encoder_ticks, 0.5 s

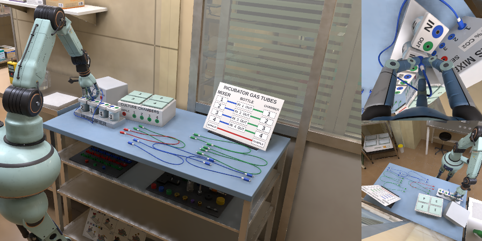R joints -30 27 108 -18 26 32, 477 251 123, 28 5 -96, 93 21 29, 6, tips 0 -12 144, 7 5 145, -10 7 145. Torso joints 314. Base. Camera -603 -1427 897, 67 62 -42, 69 -72 5
1705,2359,3278,1840,2340,2416,6,0,-12,144,7,5,145,-10,7,145,314,0,0,2048

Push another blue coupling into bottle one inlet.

1705,2351,3274,1849,2358,2410,0,0,-3,139,-9,-4,134,7,-4,135,313,0,0,2048
